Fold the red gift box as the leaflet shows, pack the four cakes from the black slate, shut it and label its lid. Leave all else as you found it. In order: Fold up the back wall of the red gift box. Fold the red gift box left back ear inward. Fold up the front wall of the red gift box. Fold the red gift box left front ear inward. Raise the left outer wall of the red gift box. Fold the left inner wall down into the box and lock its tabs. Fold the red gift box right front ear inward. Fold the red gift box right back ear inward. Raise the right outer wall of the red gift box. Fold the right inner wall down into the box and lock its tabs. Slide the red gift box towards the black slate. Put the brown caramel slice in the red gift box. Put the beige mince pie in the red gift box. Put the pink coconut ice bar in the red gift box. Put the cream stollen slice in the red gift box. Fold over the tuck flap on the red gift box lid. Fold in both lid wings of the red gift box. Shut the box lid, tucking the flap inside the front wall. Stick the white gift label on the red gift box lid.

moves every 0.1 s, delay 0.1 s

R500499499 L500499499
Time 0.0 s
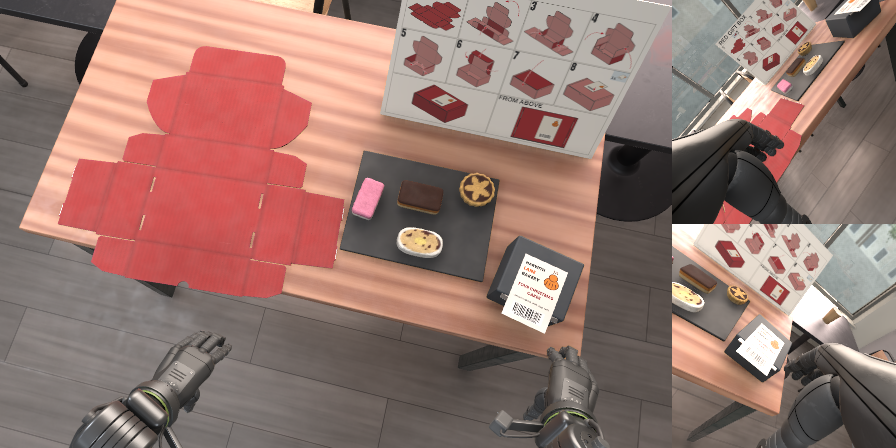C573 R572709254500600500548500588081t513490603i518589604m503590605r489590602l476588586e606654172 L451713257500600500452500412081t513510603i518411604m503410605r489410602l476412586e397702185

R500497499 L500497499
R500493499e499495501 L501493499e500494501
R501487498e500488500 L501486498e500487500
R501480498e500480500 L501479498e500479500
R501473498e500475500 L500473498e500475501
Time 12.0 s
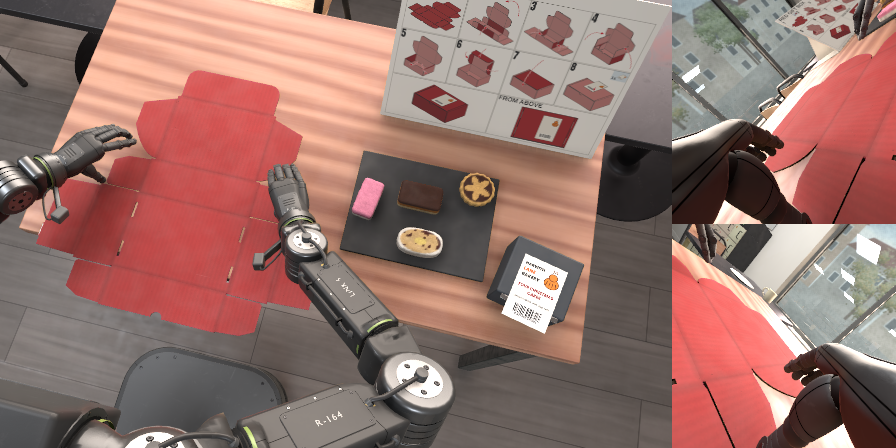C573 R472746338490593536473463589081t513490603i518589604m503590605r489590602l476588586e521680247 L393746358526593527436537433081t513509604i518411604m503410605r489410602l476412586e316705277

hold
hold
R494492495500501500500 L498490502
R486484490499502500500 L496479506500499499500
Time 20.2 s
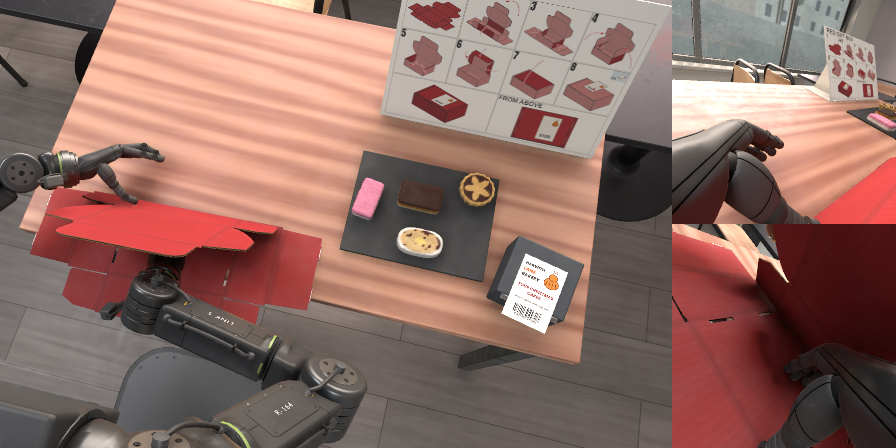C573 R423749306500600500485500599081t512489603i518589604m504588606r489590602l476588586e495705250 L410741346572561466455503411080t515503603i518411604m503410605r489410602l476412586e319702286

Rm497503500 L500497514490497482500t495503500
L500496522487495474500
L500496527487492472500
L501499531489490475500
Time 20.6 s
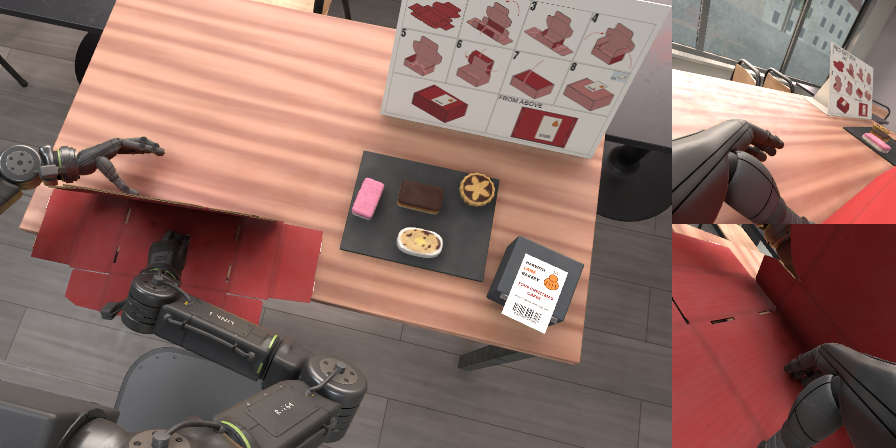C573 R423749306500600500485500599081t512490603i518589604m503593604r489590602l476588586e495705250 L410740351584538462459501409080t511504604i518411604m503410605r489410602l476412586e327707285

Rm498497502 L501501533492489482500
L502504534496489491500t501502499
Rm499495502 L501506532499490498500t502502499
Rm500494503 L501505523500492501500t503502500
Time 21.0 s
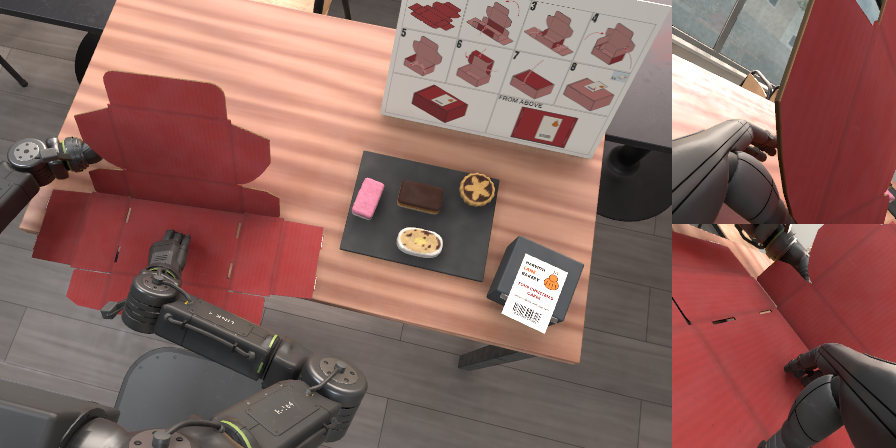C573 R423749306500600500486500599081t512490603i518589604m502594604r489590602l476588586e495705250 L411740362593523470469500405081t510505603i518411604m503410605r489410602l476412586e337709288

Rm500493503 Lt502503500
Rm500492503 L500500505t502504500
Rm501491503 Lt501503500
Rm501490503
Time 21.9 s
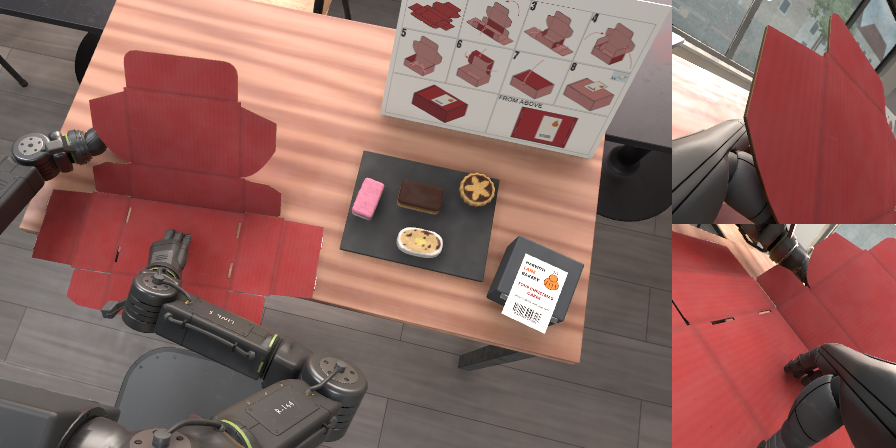C573 R424749307500600500486500599081t512490603i518589604m503593604r489590602l476588586e495705250 L411741366594524474473500404081t513510603i518411604m503410605r489410602l476412586e339708289

Rm501487503
hold
Rm501487503
hold
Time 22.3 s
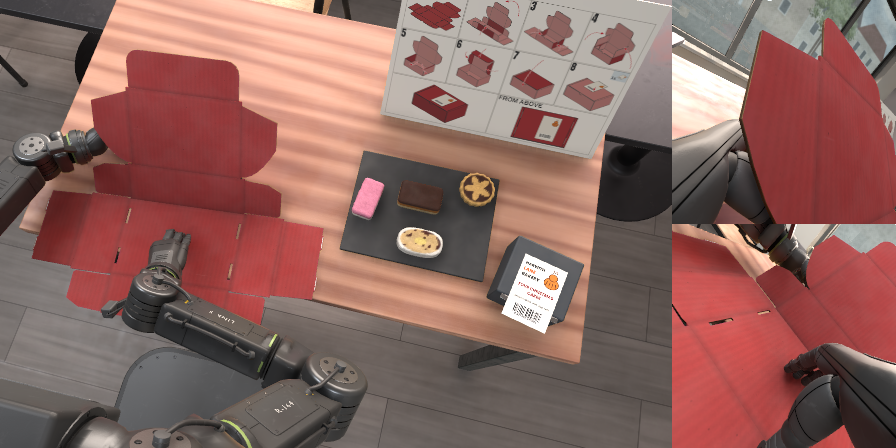C573 R424749307500600500486500599081t512490603i518589604m503591605r489590602l476588586e495705250 L411741366594524474473500404081t513510603i518411604m503410605r489410602l476412586e339708290

Rm502487503
L490499499501498502500
Rm501487503 L472499499501493504500
L455498498501488507500e460498478
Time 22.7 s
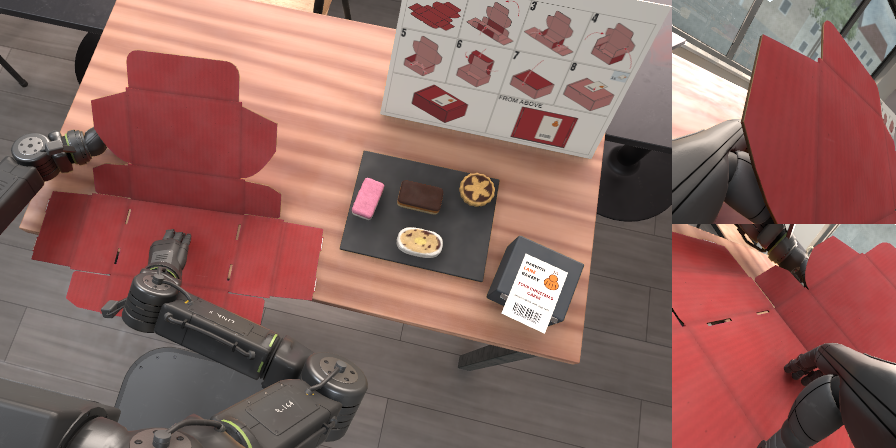C573 R424749307500600500486500599081t512489603i518589604m504590605r489590602l476588586e495705250 L408741366594526477476500403081t513510603i518411604m503410605r489410602l476412586e336709288

L446498497501486507500e453496474
L449498490501486507500t500501500e455495471
L460500482501487505500e461496466
L474500473501489503500e468497463
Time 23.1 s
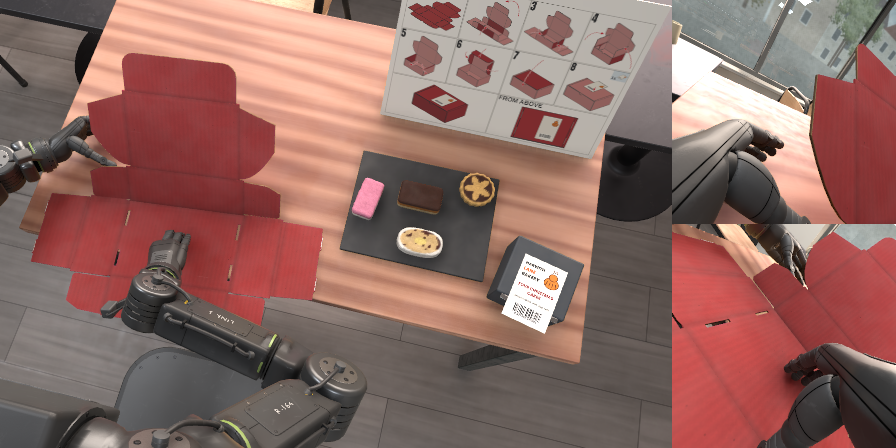C573 R423749307500600500486500599081t512489603i518589604m504588605r489590602l476588586e495705250 L391741364594534492492500400081t512510604i518411604m503410605r489410602l476412586e321707279

Rm501490503 L487500465500492501500e475498464
L499500462500495500500t501502499e481499467
Rm500493502 L510500461t501503499e486499473
Rm500495502 L520500466e491499482
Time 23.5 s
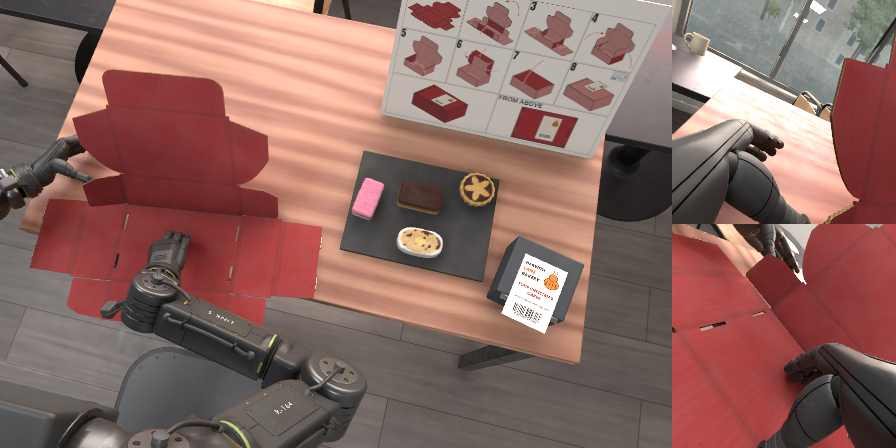C573 R423749306500600500486500599081t512489603i518589604m504585606r489590602l476588586e495705250 L389741353594535500500500400081t512508604i518411604m503410605r489410602l476412586e313706268

Rm499496502 L529500471t501505499e496499492
Rm499497502 L535500480e500499505
Rm499498502 L538500491e503498518
Rm499499502 L527498498e501496519
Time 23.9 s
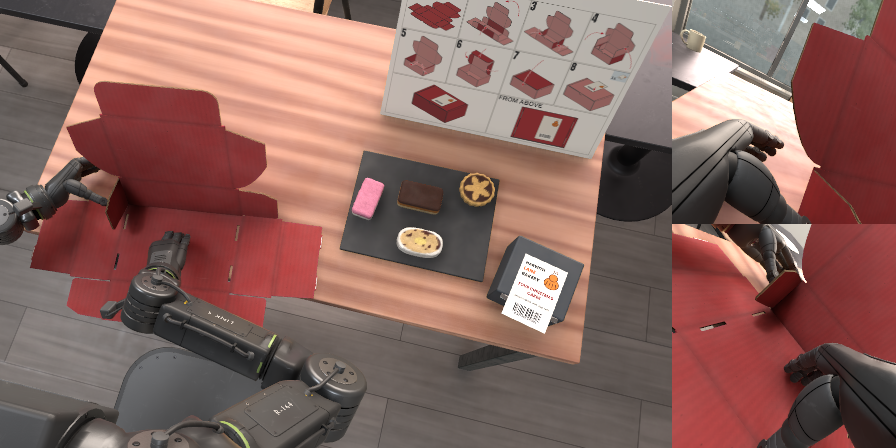C573 R423749306500600500486500599081t512490603i518589604m504586606r489590602l476588586e495705250 L399742345594534500500500400081t512512603i518411604m503410605r489410602l476412586e313706268

Rm499499501 L508496500e496495509
Rm499500501 L483493497500497500500e485492493
Rm499501501 L461489491500493500500t500499500e474487477
Rm499502501 L445485487500488500500e466480466
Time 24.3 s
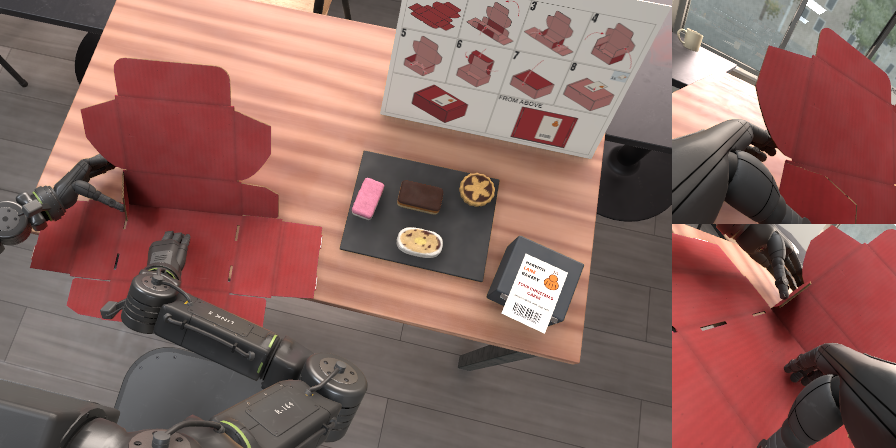C573 R423749306500600500486500599081t512490603i518589604m504586605r489590602l476588586e495705250 L397740345594534502502500400081t513512603i518411604m503410605r489410602l476412586e309703268

L437481484500484500500t500499500
Rm498503501 L446483486500484500500t500499501
L467489491
Rm499502502
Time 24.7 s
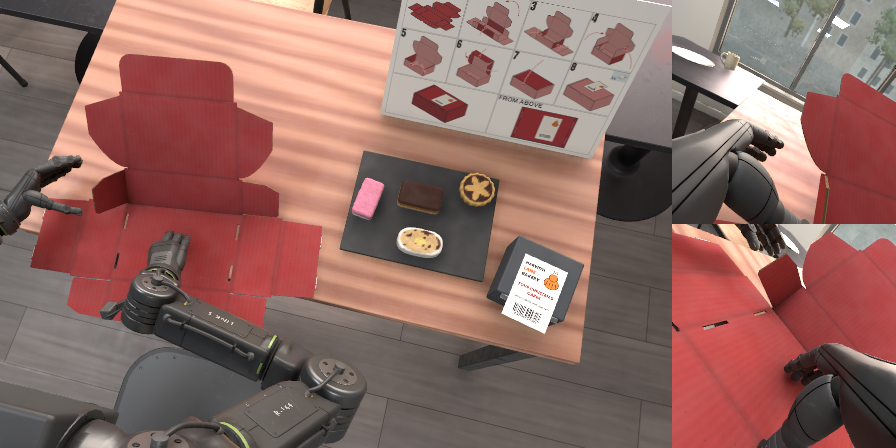C573 R423749306500600500486500599081t512490603i518589604m503589605r489590602l476588586e495705250 L378734340592535517519500402081t513511603i518411604m503410605r489410602l476412586e297695258

Rm499501502 L497498500
hold
hold
Rm500496501
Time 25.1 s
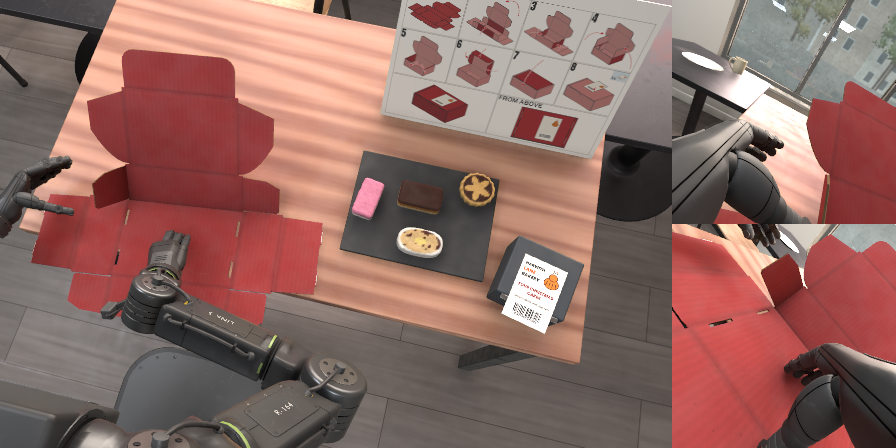C573 R423749306500600500486500599081t512490603i518589604m502594605r489590602l476588586e495705250 L378734340592534519520500402081t513511603i518411604m503410605r489410602l476412586e297694257

Rm500494501
R501505499m501493502 L501498501501501501500
R501498498m501492502 L506489503505510505500e502503501
R501490496m501491503 L511478504511521509500e503503507
R501484493498499501500m501490502 L516473502515529514500e503501514
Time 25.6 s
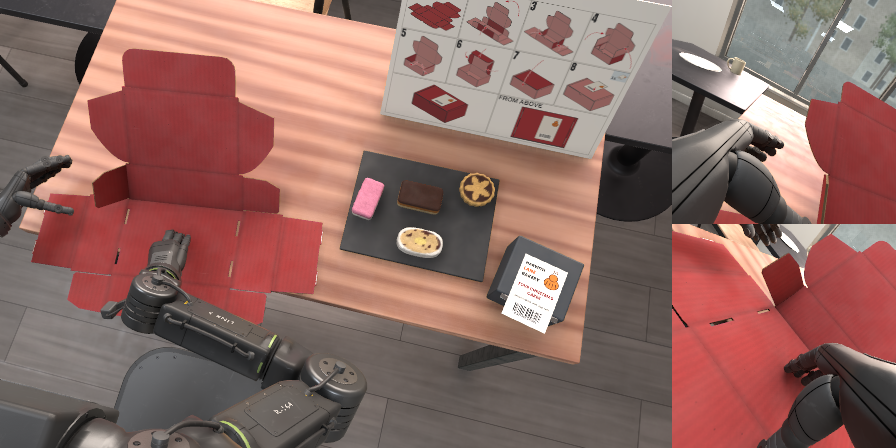C573 R424749306500600499486501599081t512490603i518589604m503592605r489590602l476588586e495705250 L378732341592536514514504401081t513511603i518411604m503410605r489410602l476412586e297695257

R502481488500498502500m500496501 L519471498517532515500e501497522
R505486479504497503500m500502499 L523473493518533516500e500495526
R508492470507496505500m500504499 L525476488519532517500e499493529
R510496463509495506500 L528481484520531518500e500492531
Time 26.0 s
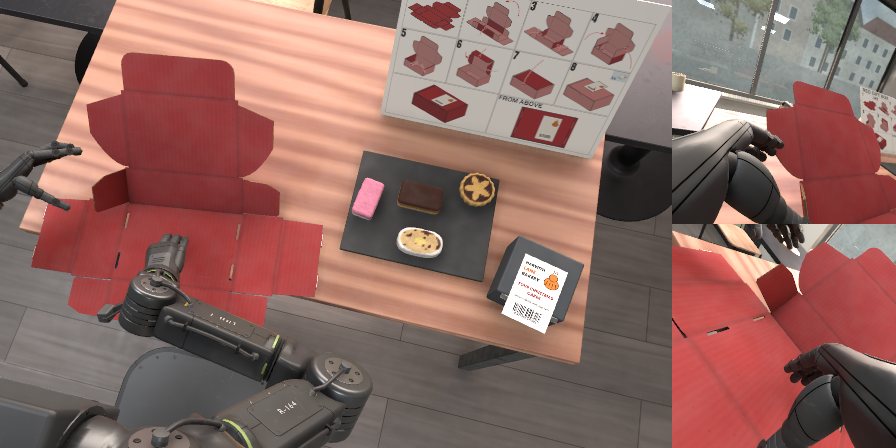C573 R424744302498600500484499599081t512490603i518589604m503587606r489590602l476588586e500704246 L385724340585551491477521405081t513511603i518411604m503410605r489410602l476412586e297693265

R511498459510495508500m500502499 L529485482520530519500
R511500457511495508500 L531490480520530520500
R510501458512495509500 L532494479520529520500
R508504458513496510500 L534498478521529521500
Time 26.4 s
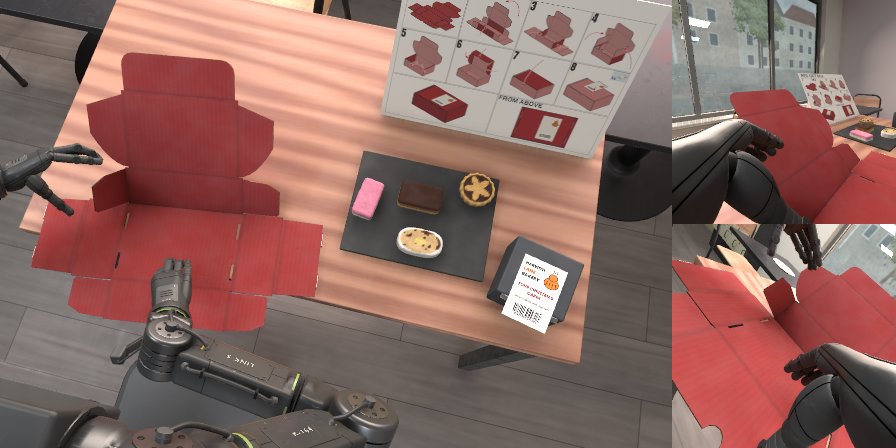C573 R427743289490599512479486597081t512490603i518589604m503589605r489590602l476588586e509699231 L394720334566572478441532426081t513511603i518411604m503410605r489410602l476412586e299691276

R506506459514496511500 L535501478521528522500
R504510459515498513500e512481455 L536505479521527523500
R502512460516499514500 L535509481520526524500
R500514460516499515500 L536513484520525525500
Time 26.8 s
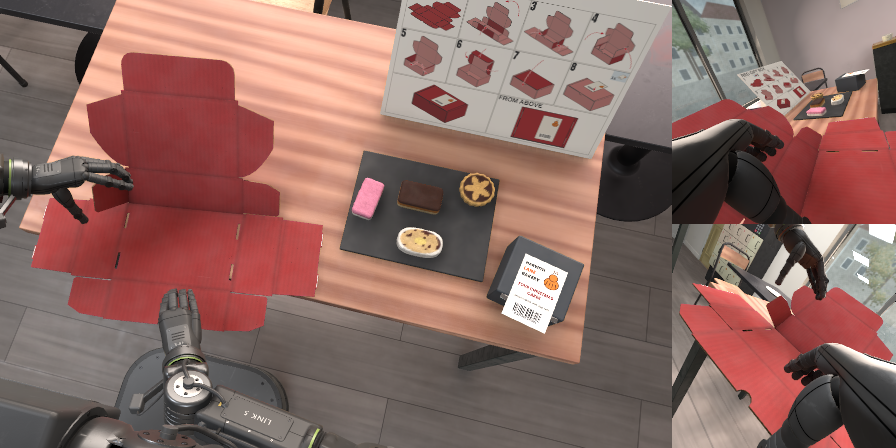C573 R429745277477593528479468592081t512490603i518589604m503590605r489590602l476588586e513693216 L404722327539590481414528457081t513511603i518411604m503410605r489410602l476412586e307693287

R499516461517499515500 L535518487519524525500
R498520465517499515500 L533524492517521523500
R497525471516499514500 L529531497514518520500
R497532483514499513500 L522540502509512513500
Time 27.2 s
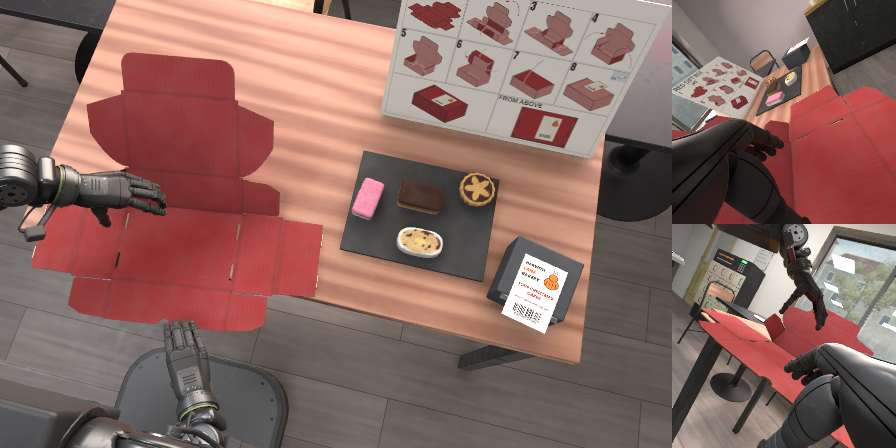C573 R429751265462581544486448584081t512490603i518589604m503590605r489590602l476588586e511693207 L415729323509599494401508486081t513511603i518411604m503410605r489410602l476412586e322696297

R497538496512499511500 L515546506
R499536510508499508500 L509545506
R500531520 L504539504
R502526526 L502532501
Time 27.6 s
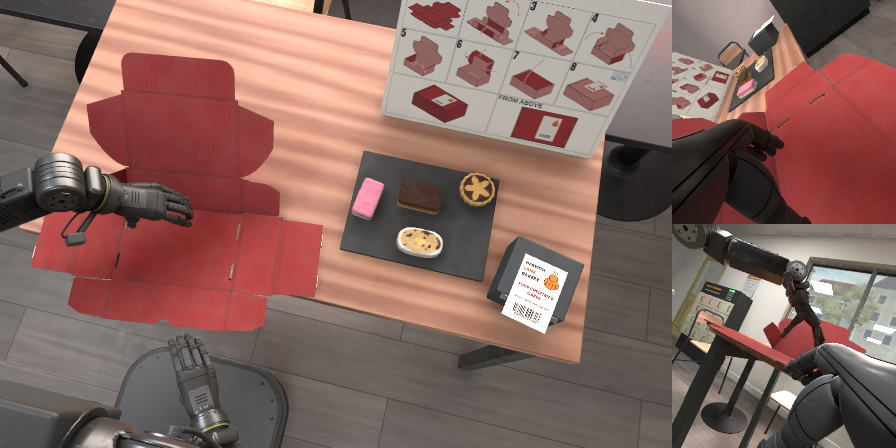C573 R428762265453570554492436576081t512490603i518589604m503590605r489590602l476588586e505700210 L420743325500600500400500494081t513511603i518411604m503410605r489410602l476412586e329700297

R502522526 L500525500
R502515518 L500516499
R501508510 L499509499
hold
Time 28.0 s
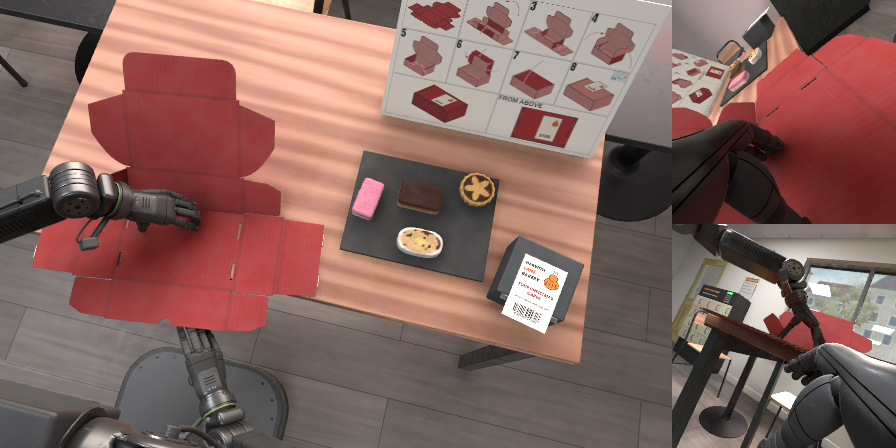C573 R428769272452569554492435576081t512490603i518589604m503590605r489590602l476588586e502703215 L421750326501600500400501494081t513511603i518411604m503409604r489410602l476412586e330701295

L499507499
Lm500502502
Lm500503502
Lt500499500
Lm500503503
R501500501
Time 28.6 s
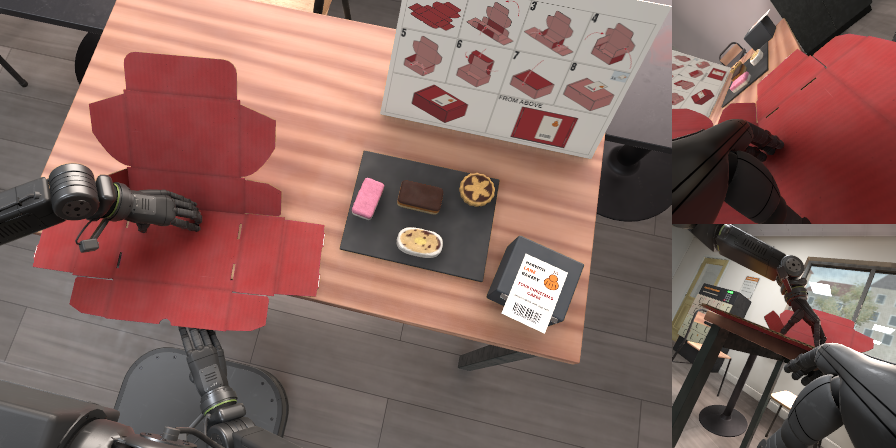C573 R428769273453569554492436576081t512490603i518589604m503590605r489590602l476588586e502703215 L421750326502600501400502494081t513511603i518411604m503409604r489410602l476412586e330701295

Lm500504503
R501501501
Lm500505502
hold
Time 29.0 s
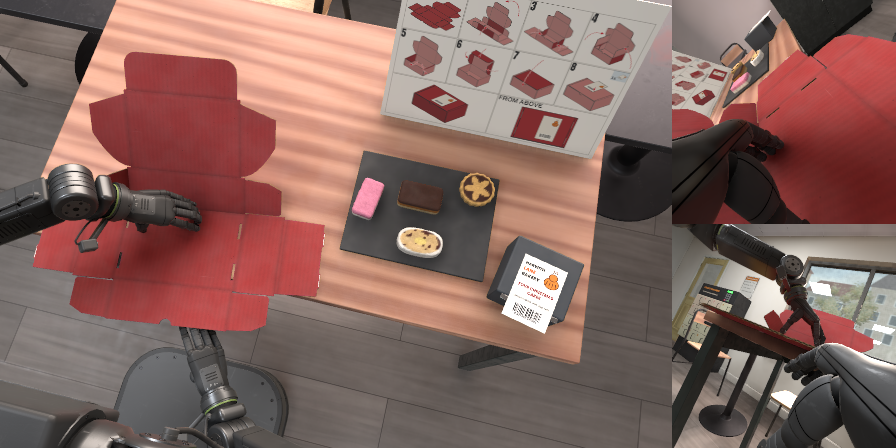C573 R429770273453569554492436576081t512490603i518589604m503590605r489590602l476588586e502703215 L421750326503600501400503494081t513511603i518411604m503409605r489410602l476412586e329701295

Lt500499500
Lt500498500m500505502
Lt500497500
Lt500496501m500506503
Lt500495502
Lt500494502
Lt500494502m501507502
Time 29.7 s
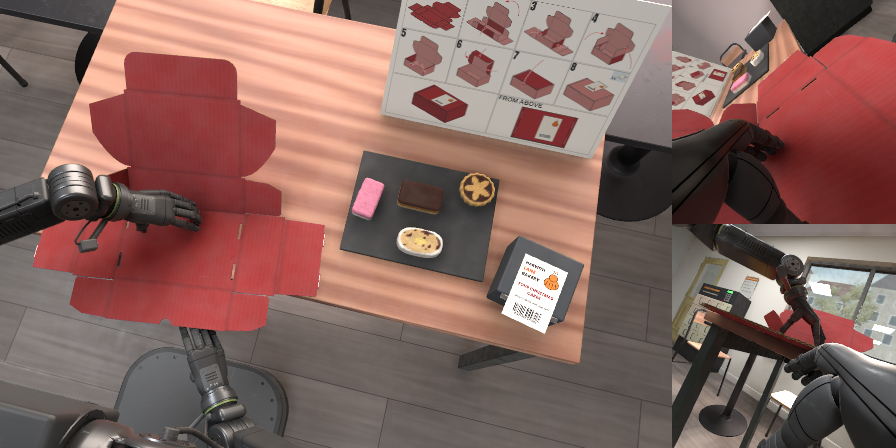C573 R429770273453569554492436576081t512490603i518589604m503590605r489590602l476588586e502703215 L421750326503600501400503494081t513510603i518411604m503409605r489410602l476412586e329701295

Lt500495501
Lm501508502
R502495498501499499500 Lt500496500
R505485494502497498500 Lt500497500
R508475493503495496500
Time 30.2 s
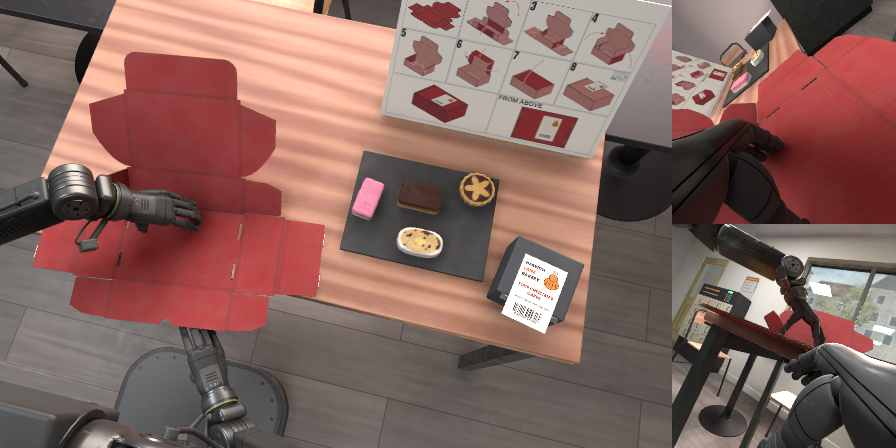C573 R429768272453570554491435576081t512490603i518589604m503590605r489590602l476588586e503702215 L420750326503600501400503494081t513509603i518411604m504409605r489410602l476412586e329701295

R509469497505492494500 Lt500497501m500509502
R509467504507491492500
R508467512509489491500 Lm500509502
R508468518508490490500m500504499 Lm501509502
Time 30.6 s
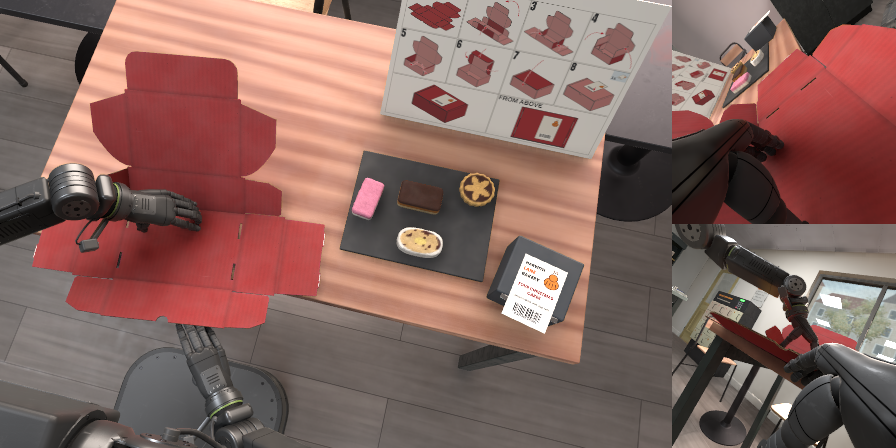C573 R432758272453570554478432570081t512490603i518589604m504586606r490590602l476588586e511695214 L421749326502600501400502494081t512510603i518411604m503410605r489410602l476412586e330701296

R508470523507491488500m500505499
R507472527504493487500m500505499 Lt501496501
R506476531502495487500m499505499
R506480535498498487500m500501500r500502499 L497510499499500502500
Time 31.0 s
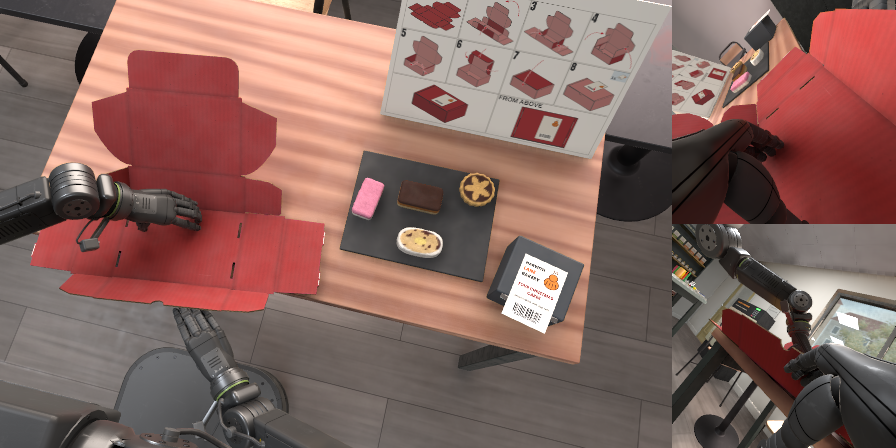C573 R435749280459573554463432563081t512490603i518589604m504591605r490589603l478583588e517689216 L421749326502600501400502494081t512510603i518411604m503410605r489410602l476412586e330701296

R504486538494501487500m500499500r500502499l499506497
R502491538489505488500r499504499l498507496e499504511
R500499537486507490500 Lt502497500m503509502
R499506532485508491500m500499500r497509498l499501499 Lm504510502
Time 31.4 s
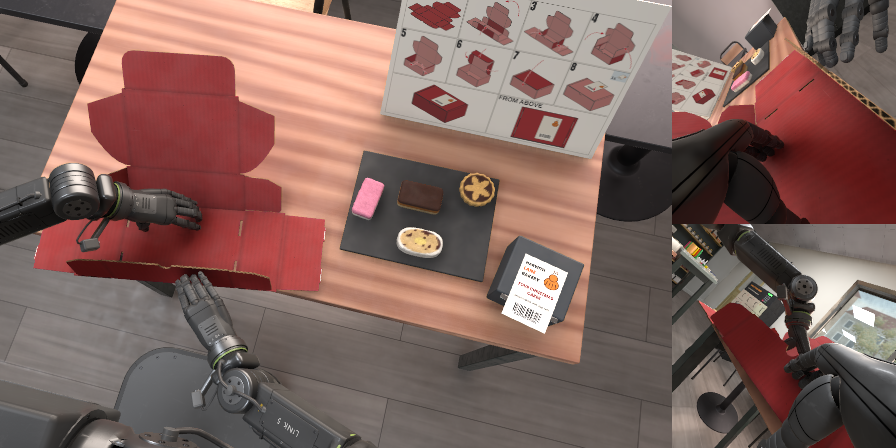C573 R437746292471583548457444571081t512490603i518589604m503590605r491585603l476589585e517690219 L421750326502600501400502493081t512508603i518411604m501409605r489410602l476412586e330701295

R499512526485507492500r497509498l500499500
R499509515r497507498
R500498504498500499500 Lm505511502
R500486496502498501500r497504499
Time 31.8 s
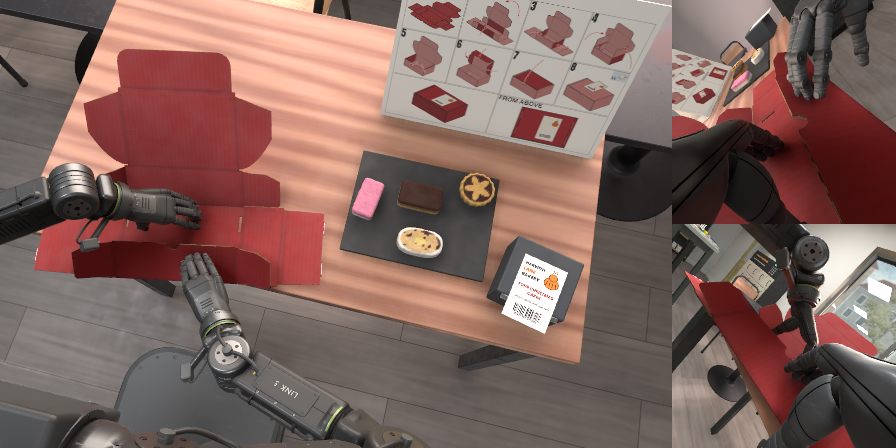C573 R437748297479589540458455579081t512490603i518589604m503590605r490592601l477586587e516691226 L421750326502600501400502493081t512508603i518411604m502411605r489410602l476412586e330701295

R499474494499499500500r497502499 Lt503498501
R496468496492503497500r497502500 Lm503507503
R493470499484508493500r498500500 Lt503498501
R488484499480510491500r499499501
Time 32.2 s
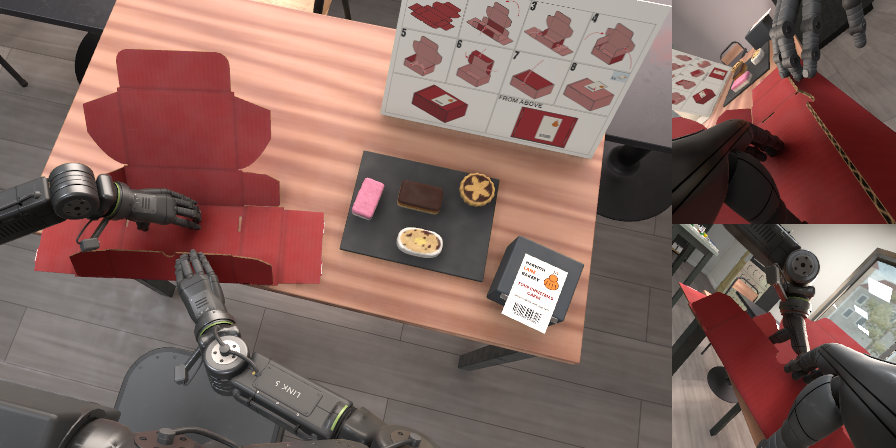C573 R436739296482591536460459582081t512490603i518589604m504588605r487594601l477586587e519688229 L421750326502600501400503494081t512508603i518411604m504413605r489410602l476412586e330701295

R483504497482511491500r502496501 L498508497m502505502
R482521496486510493500 L498508497m502505502
R486528498492507496500e478523512
R493526503493504497500 Lm501504502
